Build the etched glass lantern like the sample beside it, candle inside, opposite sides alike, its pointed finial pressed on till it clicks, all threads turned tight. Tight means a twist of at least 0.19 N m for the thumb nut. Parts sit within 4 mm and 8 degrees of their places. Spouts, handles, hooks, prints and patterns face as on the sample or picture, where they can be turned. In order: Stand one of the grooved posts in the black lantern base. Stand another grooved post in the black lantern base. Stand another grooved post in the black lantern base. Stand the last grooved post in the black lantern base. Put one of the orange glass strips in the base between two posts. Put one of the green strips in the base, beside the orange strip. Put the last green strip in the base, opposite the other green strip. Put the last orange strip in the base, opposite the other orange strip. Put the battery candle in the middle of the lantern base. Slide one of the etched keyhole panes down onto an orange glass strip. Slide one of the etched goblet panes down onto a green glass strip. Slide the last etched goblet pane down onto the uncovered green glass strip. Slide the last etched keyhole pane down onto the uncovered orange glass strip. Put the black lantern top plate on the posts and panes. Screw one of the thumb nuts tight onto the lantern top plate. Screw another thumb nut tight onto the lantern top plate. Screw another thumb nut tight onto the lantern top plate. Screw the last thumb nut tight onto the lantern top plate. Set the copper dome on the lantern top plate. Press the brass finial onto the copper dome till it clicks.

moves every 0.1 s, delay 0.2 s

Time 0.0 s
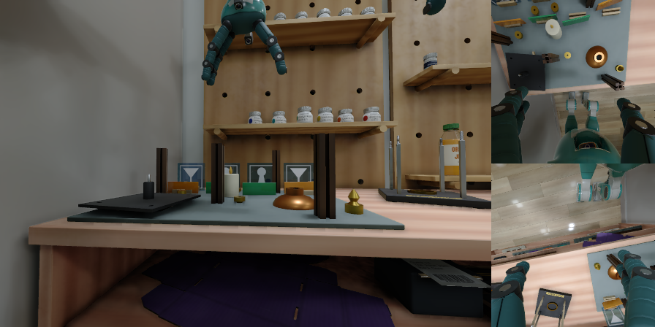C498 R570458288500600500403500523126t500425646i512574647m488574647e623435252 L499454336500600501597500477126t500575645i512426647m488426647e436426310 E513499

hold
R500498500 L500498500
R500495499e499494498 L500494499e501500503
R499490499e499489497 L500489499e501498504
R499485499e499484497 L500485499e502493503
R500481500e498481497 L500482500e502489502
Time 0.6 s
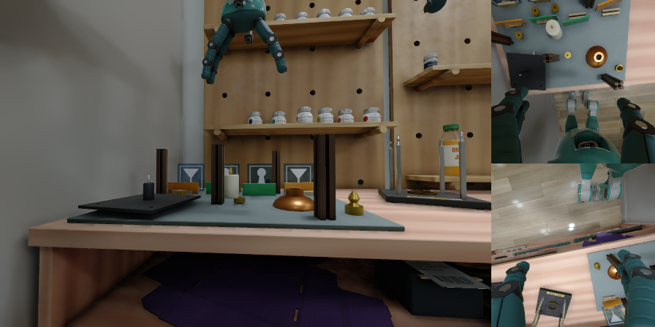C498 R570456288500600500403500523126t500425646i512574647m488574647e623433251 L499452336500600501597500477126t500575645i512426647m488426647e436426311 E513499

R500477500e498478497 L500478500501500500500e503485500
R500474500501500500500e497477498 L500474500e505482499
R500473500e497477498 L500473500e505480497
R500476500e497478497 L500476500e503479497
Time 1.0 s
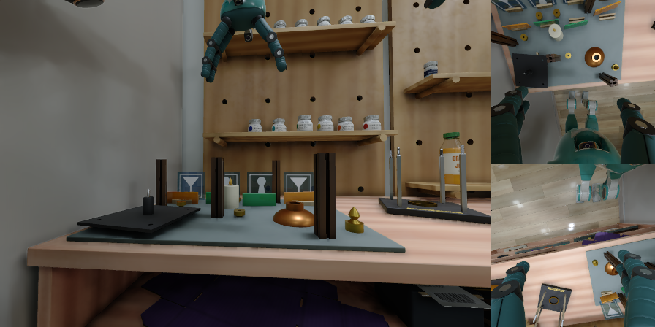C498 R570449291500600500403500523126t500425646i512574647m488574647e622427253 L500445339500600502597500477126t500575645i512426647m488426647e439422314 E513499

R500480500e498479497 L500479499e502479496
R500481500e498479497 L500480500e501480497
R500480500e498479497 L500480500e501480497
R500478500e498478498 L500478500e501478496
